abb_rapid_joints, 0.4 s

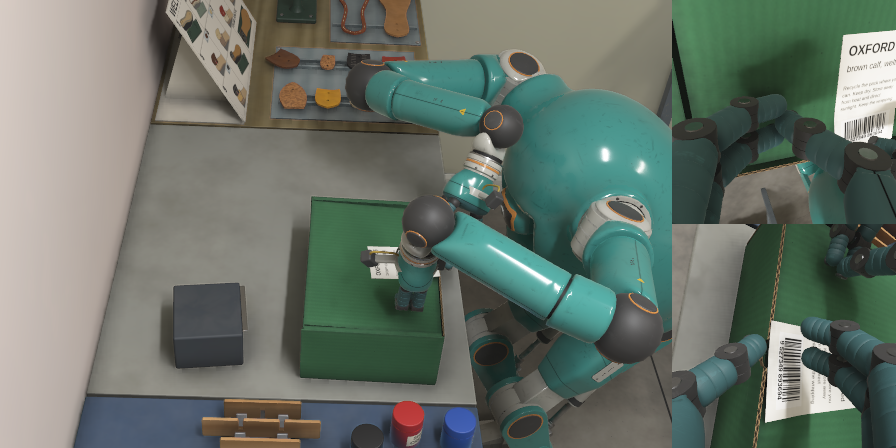R joints 130 22 -57 119 63 -94 115, 370 189 141, 50 50 -71, 83 -4 56, 23, tips 0 -21 146, 12 19 147, -12 20 146. L joints 140 97 -86 106 -51 92 -61, 448 262 142, -6 -33 -94, -23 -91 34, 0, tips 0 3 144, 12 -6 146, -12 -7 146. Torso joints 325. Base. Camera 833 1269 1231, -19 -72 -67, -98 21 5
T_ROB_R: MoveAbsJ [130.4,22.5,-57.3,119.1,62.9,-93.7,115.1], vmax, fine, tool0;
T_ROB_R: g_MoveTo 23.3;
T_ROB_R: Set_thumb [0.0,-20.9,145.7];
T_ROB_R: Set_index [11.5,19.3,146.6];
T_ROB_R: Set_middle [-11.5,19.6,146.4];
T_ROB_L: MoveAbsJ [140.3,96.6,-86.2,106.2,-50.6,91.5,-61.0], vmax, fine, tool0;
T_ROB_L: g_MoveTo 0.0;
T_ROB_L: Set_thumb [0.0,2.7,144.2];
T_ROB_L: Set_index [11.5,-6.4,146.0];
T_ROB_L: Set_middle [-11.5,-6.7,145.9];
Set_torso [324.9];
Set_base [0.0,0.0,0.0];

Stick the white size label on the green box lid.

T_ROB_R: MoveAbsJ [128.3,22.5,-57.9,121.1,60.0,-94.0,120.2], vmax, fine, tool0;
T_ROB_R: g_MoveTo 24.4;
T_ROB_R: Set_thumb [0.0,-21.5,145.9];
T_ROB_R: Set_index [11.5,19.9,146.8];
T_ROB_R: Set_middle [-11.5,19.8,146.3];
T_ROB_L: MoveAbsJ [138.1,97.3,-86.6,108.0,-51.5,89.0,-61.6], vmax, fine, tool0;
T_ROB_L: Set_thumb [0.0,2.2,143.9];
T_ROB_L: Set_index [11.5,-5.3,145.7];
T_ROB_L: Set_middle [-11.5,-4.6,145.4];
